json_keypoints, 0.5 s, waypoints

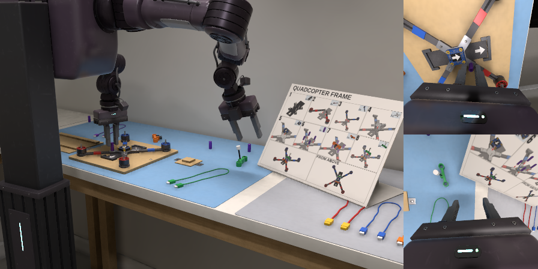R 338 -451 132, 29 -25 -92, -4 -97 25, 57. L 298 54 55, 0 0 -100, -91 42 0, 19. Base. Camera -895 -925 494, 86 44 -26, 46 -89 -1
{"right": {"points": [302.4, -421.6, 243.1, 339.3, -414.2, 122.8, 336.4, -488.6, 141.9]}, "left": {"points": [298.0, 53.8, 174.5, 280.1, 62.5, 54.5, 316.0, 46.1, 54.5]}, "base": [0.0, 0.0, 0.000]}

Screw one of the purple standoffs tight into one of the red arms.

{"right": {"points": [302.5, -421.8, 242.9, 339.3, -414.6, 122.6, 336.4, -488.9, 141.8]}, "left": {"points": [297.3, 53.7, 173.9, 283.5, 41.2, 53.8, 312.4, 68.1, 54.1]}, "base": [0.1, 0.0, 0.000]}
